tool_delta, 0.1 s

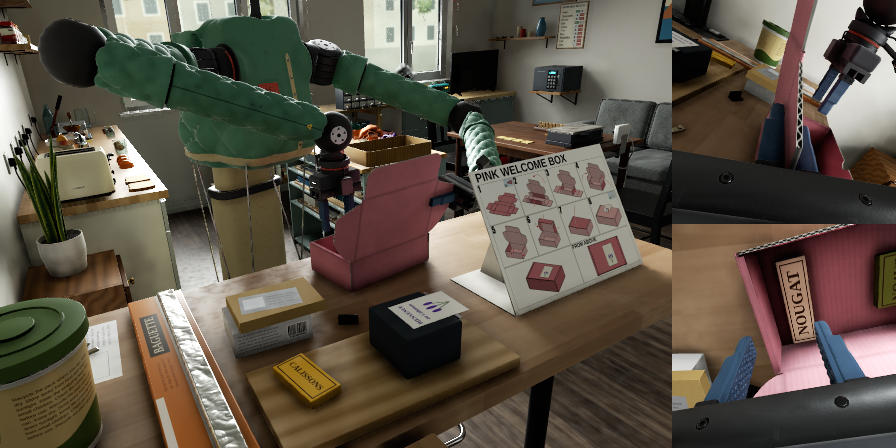R -17 387 1025, 0 100 0, 80 0 59, 56. L 208 357 1061, -80 0 -59, -58 -24 78, 2. Base. Camera 526, -2 36 93, 100 5 0

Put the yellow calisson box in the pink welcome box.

R492428500501500500500 L500500501500500500498 B500500500
